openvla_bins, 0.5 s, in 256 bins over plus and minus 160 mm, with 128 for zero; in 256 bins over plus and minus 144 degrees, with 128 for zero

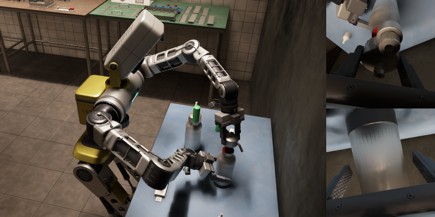R 262 268 1328, 89 32 33, -10 -57 81, 108. L 270 123 1225, 12 94 32, 87 -25 41, 60. Base. Camera 1050, 3 -82 -57

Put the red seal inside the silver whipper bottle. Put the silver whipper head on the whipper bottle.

128 128 128 128 128 128 155 128 132 131 128 128 128 115 128 128 128
